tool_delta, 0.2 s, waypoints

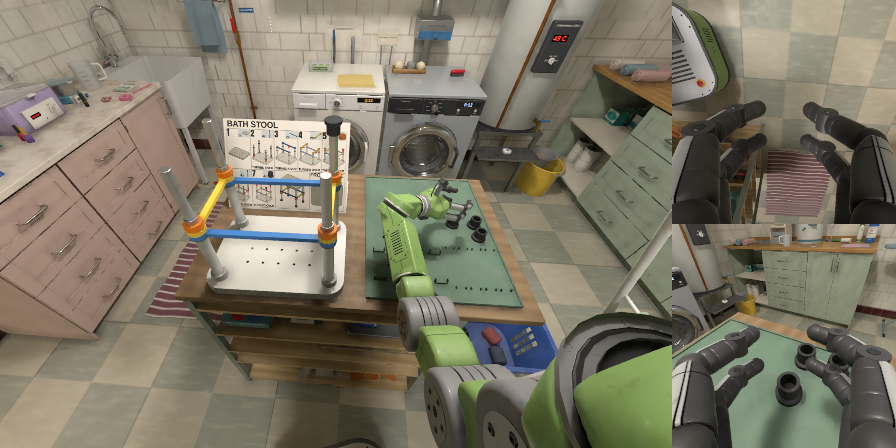R 375 558 637, 87 26 42, 43 1 -90, 44, tips 18 -30 147, 18 30 147, -18 30 146, -18 -29 147. L -598 654 -91, 0 100 0, -100 0 2, 34, tips 18 25 146, 18 -25 146, -18 -25 147, -18 25 147. Base. Head -13 46. Camera 674, 0 72 70, 100 0 0

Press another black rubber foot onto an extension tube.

R497501502500502498499t500500500i500500500m500500500r500499500 L500500500500500500501t500500500i500500500m500500500r500500500
